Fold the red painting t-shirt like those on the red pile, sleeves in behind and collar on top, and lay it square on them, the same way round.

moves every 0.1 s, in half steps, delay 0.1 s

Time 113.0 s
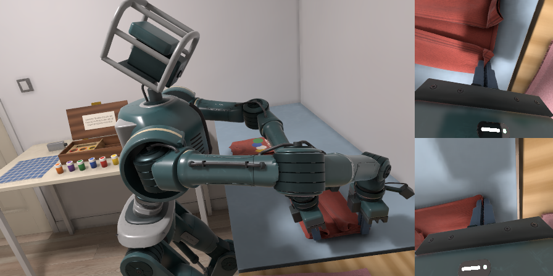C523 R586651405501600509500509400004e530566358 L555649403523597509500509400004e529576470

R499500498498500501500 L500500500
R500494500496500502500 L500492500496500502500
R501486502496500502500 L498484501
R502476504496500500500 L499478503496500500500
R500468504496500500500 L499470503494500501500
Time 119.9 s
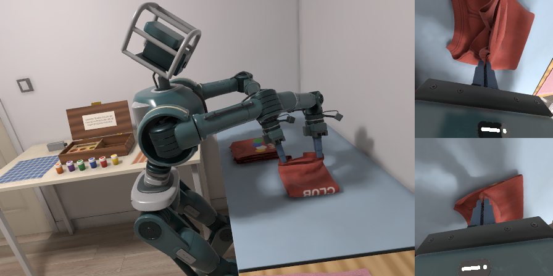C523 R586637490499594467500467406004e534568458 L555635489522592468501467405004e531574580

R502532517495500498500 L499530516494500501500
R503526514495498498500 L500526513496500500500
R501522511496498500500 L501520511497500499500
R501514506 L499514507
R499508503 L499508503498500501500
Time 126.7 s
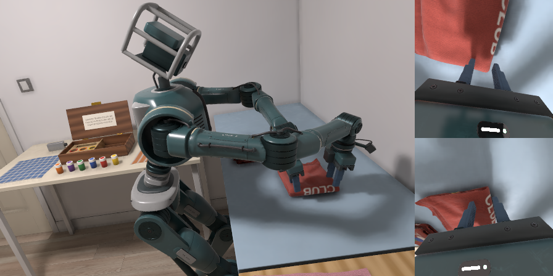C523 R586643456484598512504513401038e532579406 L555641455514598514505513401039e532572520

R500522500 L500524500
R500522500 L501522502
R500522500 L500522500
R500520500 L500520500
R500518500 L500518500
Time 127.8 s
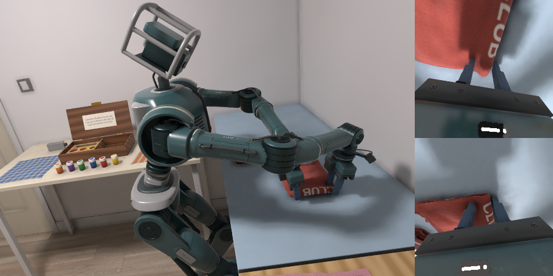C523 R586650457482597513505514401038e533584409 L555649455513598515505515401039e531577518

hold
R501506497498500501496 L500504500498500501496
R501506497 L501504497500500500496
R501506497500502500496 L501506497
L499506498498500501496
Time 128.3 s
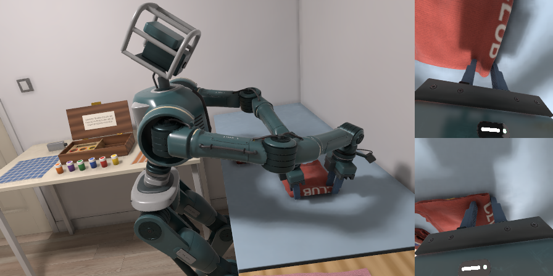C523 R586650457482597513505514401028e533584410 L555648455513598516506515401032e531577518

R499506498498500501496
L499506498498500501496
R501508497498500501496
L499506498498500501496
R498508496498500501496
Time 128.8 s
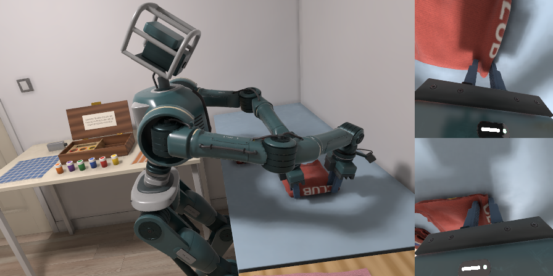C523 R586650457482597513505514401022e533583410 L555648455512598515506515401022e531577518

L501506497500500500496
R500508496498500501496
L500508500498500501496
R501508497498502501496
L500506500500500500496
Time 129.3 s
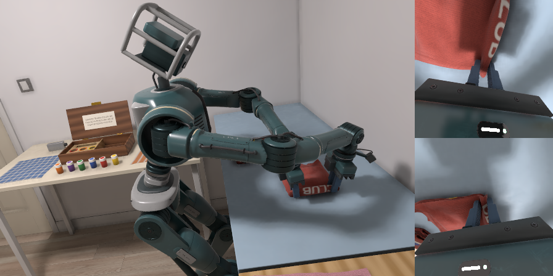C523 R586650457482597513505514401014e533583410 L555648455512598515506514401017e531577518

R499508498500500500496
L502508499500502500496
R501508497498500501497
L500508500498500501497
hold
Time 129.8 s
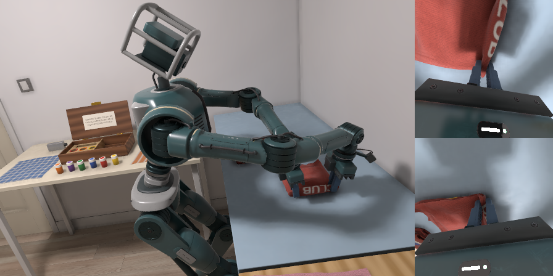C523 R586650457482597513505514401011e533583409 L555648455513598515505515401013e531577518

R499508498500500500497 L500508500500500500497
L500508500500500500497
L500508500500500500497
hold
L500508500499500503497
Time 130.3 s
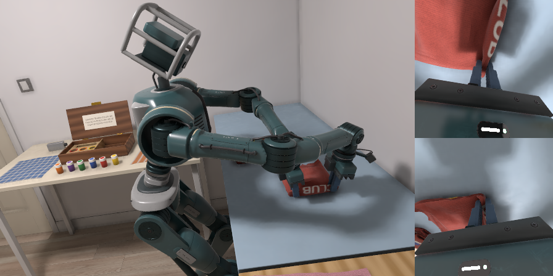C523 R586650457482597513505515401009e533583409 L555648455513598515505514401011e531577518

hold
hold
R501506497 L500506500500500500500
R502504499 L501504502
R500498500498500501497 L501498502
R501492502 L501492502500500500497
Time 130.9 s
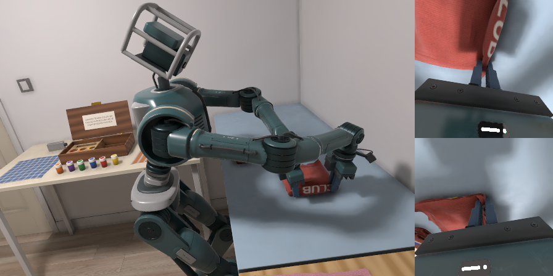C523 R586650457482597513505514401009e533583409 L555648455513598515505514401010e531577518

R499486503 L500486504
R500478504 L500480504
R501472506 L501472506
R500468509 L499468507
R498464510 L498464510
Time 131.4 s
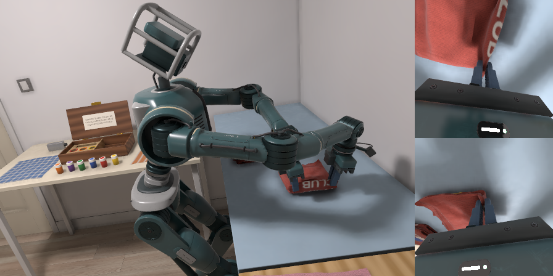C523 R586644458481597513505514401007e533581409 L555642456513598515505514401008e532574520

R499458512 L499460512
R501454515 L501456515
R500452518 L499452516
R500450518 L501450520
R499448521 L500448522
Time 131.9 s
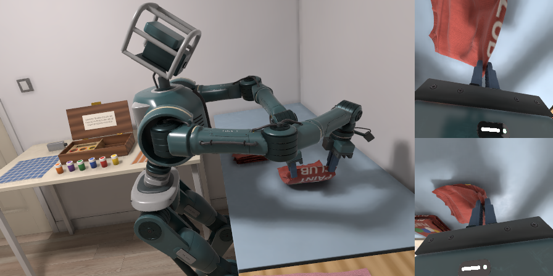C523 R586632462481597513505514401007e534576411 L555630460513598515505514401008e534567525

R499446525 L499448525
R498448528497500499500 L498448528498500501500
R500448531496502500500 L498448532496500502500
R499448534496502500500 L497448535496500500500
R497450538496500500500 L498452537496500500500
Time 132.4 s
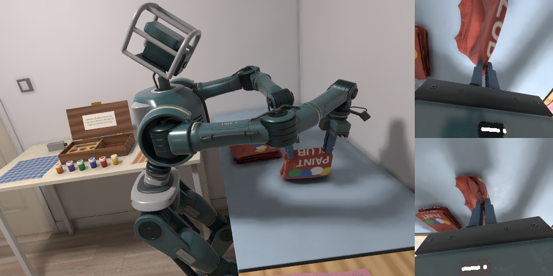C523 R585618469482598511504512401007e536568416 L555616468513598512505512401008e535559534

R497452538496500500500 L497452538496502500500
R498454537496502500500 L497454539496502500500
R497454538496502500500 L497454539496502500500
R496454536495504498500 L495456538496502502500
R495456534495506498500 L493456539496504502500
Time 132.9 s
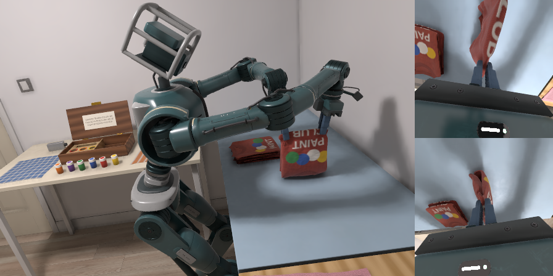C523 R585605479482598507503507400007e537561427 L554603478513599507503507400008e535553547

R492456533496508500500 L492456542497508499500
R489458530496512502500 L490456543497512499500
R488458529496516500500 L487458545496516502500
R486460530496518500500 L486462547496518502500
R483464529497518499500 L487466549496520500500
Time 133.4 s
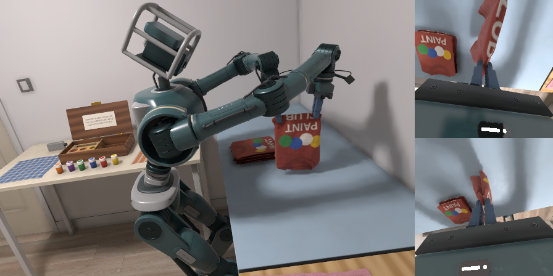C523 R581592489483598504490502400007e535553438 L551590492514599502491503400008e532548564

R482468527498520501500 L485470550496520502500
R480476528496522502500 L484476548498520501500
R479484529496522500500 L481482547498522501500
R475488526496522500500 L482486549496522502500
R472490525496522502500 L481490550496522502500
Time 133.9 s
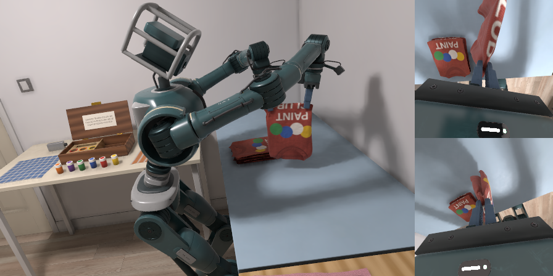C523 R576586496483599504473499404007e534550441 L547584504513599496473500404008e528548576

R469492527496524502500e494478501 L476492550496524502500
R466492526495528503500 L476492550496528502500
R461492524495530503500 L474492551496530504500
R458494523497528504500 L472494552496530504500
R455494523497530504500 L472494552496530502500
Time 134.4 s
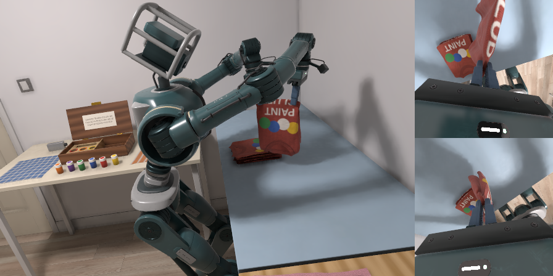C523 R567583503483598504450495414007e533546441 L540581518509599489450495414008e521552591

R454494523497532504500 L472494550496530502500
R452496524497532504500 L471494548497530504500
R451498523496530504500 L472496548498530505500
R451498523496530504500 L473498545497530504500
R449498523497530504500 L472498543497528504500e463514537
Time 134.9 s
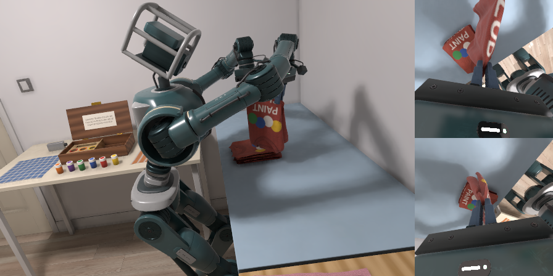C523 R552582510481598506426489434007e532543439 L532580533502599484426490434008e510559606

R451498523497528504500 L473498540498528505500e464508531
R453500522497526504500 L474498538498526505500
R451502523498526505500 L474500538497526504500
R451500523498526505500 L473500536497526504500
R448500522498526505500 L472500534498524505500
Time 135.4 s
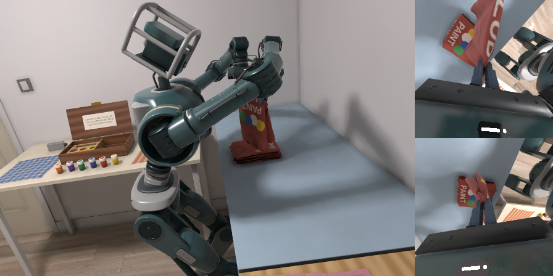C523 R540582515479597509413486453007e531540438 L525580542494598481413486453008e502561612

R448500522498526505500 L473500531498524505500
R450500521498524505500 L473502531500524504500
R450502521498524505500 L472500530500524504500
R450502521498522505500 L473500527498522505500
R454502519500520504500 L474502524498522505500
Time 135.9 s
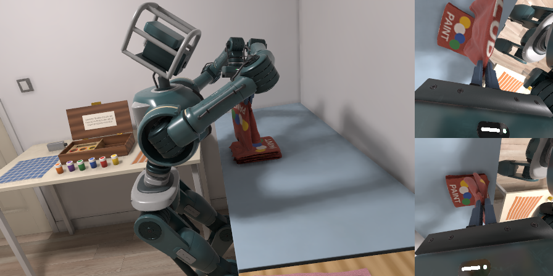C523 R524582522477597512405480476007e529536440 L517580551485597482405481476008e493564618

R458500519500520504500e489480505 L475502522500520504500
R462500517500518504500e471452505 L480500517500516504500
R464500514499514503500e459436507 L480500514500514504500
R470500511499512503500e457440508 L482502513499514503500
R474500511502512504500e462454508 L486502512501512502500e481494507
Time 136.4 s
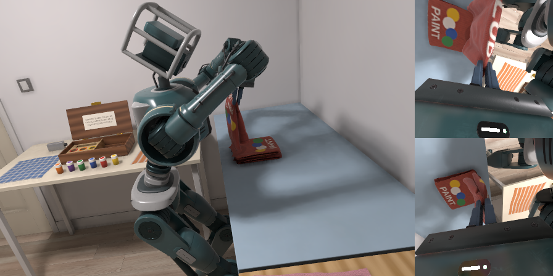C523 R515582525476596515403478490006e523527441 L511580556479597485403477490008e490565620

R478500509501510502500e465462506 L487500509501510502500e481490507
R483500506501508502500e474472506 L489500505e485494505
R488500506501506502500e482480505 L494502505499506503500e490496503
R492500502e488488504 L496500504
R494500501500502500500 L496500502500502500500
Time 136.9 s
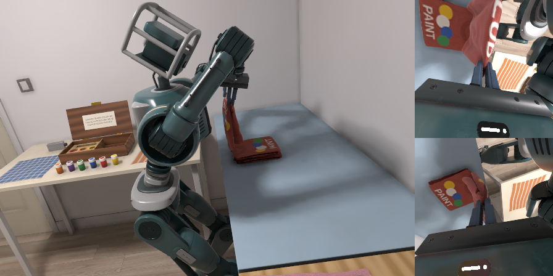C523 R510583528476595517403476498006e515518443 L509581558476596486403476498008e486564621

L498500501
hold
hold
hold
hold
